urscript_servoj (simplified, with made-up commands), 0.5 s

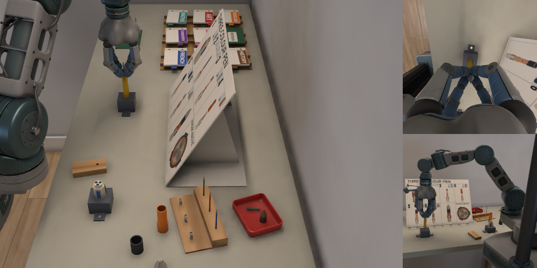R joints 10 -69 33 78 0 69 107, 454 361 127, 0 0 -100, 67 -74 0, 8, tips 0 -12 157, 14 0 157, 0 15 157, -13 0 157. Torso joints 548. Camera 432 -806 798, 16 77 -61, 98 -20 1
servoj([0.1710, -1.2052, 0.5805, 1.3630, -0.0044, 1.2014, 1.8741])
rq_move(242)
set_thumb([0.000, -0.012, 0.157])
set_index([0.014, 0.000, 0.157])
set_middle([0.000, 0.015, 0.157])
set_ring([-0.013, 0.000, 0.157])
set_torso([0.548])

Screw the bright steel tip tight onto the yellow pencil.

servoj([0.1608, -1.1931, 0.5719, 1.3764, -0.0049, 1.1961, 2.0594])
rq_move(219)
set_thumb([0.000, -0.021, 0.157])
set_index([0.022, 0.000, 0.157])
set_middle([0.000, 0.024, 0.157])
set_ring([-0.022, 0.000, 0.158])
